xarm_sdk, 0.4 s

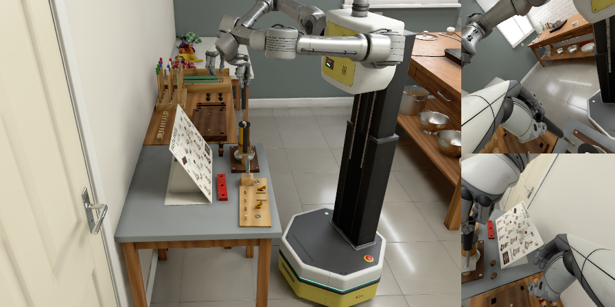R 504 -418 372, 0 0 -100, 90 43 0, 35, tips 14 25 134, 26 76 136, 7 76 136, -11 44 72. L 442 -240 359, -4 0 -100, 76 65 -3, 13, tips 16 -36 134, 26 -65 136, 6 -65 135, -12 -47 60. Base. Camera 1106 1323 1007, -31 -80 -51, -93 36 0
right.set_servo_cartesian([504.5, -418.4, 372.4, -179.9, -0.2, 115.3])
right.set_gripper_position(290)
right.move_thumb(14.3, 24.8, 134.3)
right.move_index(25.5, 76.4, 135.6)
right.move_middle(6.8, 76.4, 135.7)
right.move_ring(-10.7, 43.7, 71.7)
left.set_servo_cartesian([442.3, -240.4, 359.5, -178.1, -1.7, 130.6])
left.set_gripper_position(107)
left.move_thumb(16.1, -35.9, 134.1)
left.move_index(26.0, -65.4, 135.6)
left.move_middle(6.3, -64.9, 135.4)
left.move_ring(-11.6, -47.0, 60.2)
base.move(0.0, 0.0, 0.0)

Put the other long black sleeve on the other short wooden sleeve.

right.set_servo_cartesian([504.3, -418.4, 372.5, -179.9, -0.2, 115.3])
right.set_gripper_position(292)
right.move_thumb(14.7, 24.8, 134.3)
right.move_index(25.8, 76.6, 135.3)
right.move_ring(-10.7, 43.7, 71.8)
left.set_servo_cartesian([441.9, -240.4, 338.7, -178.2, -1.6, 130.6])
left.set_gripper_position(0)
left.move_thumb(15.1, -51.9, 129.1)
left.move_index(24.5, -56.0, 132.5)
left.move_middle(6.1, -57.7, 132.3)
left.move_ring(-11.1, -46.3, 60.5)
base.move(-0.1, -0.1, 0.0)
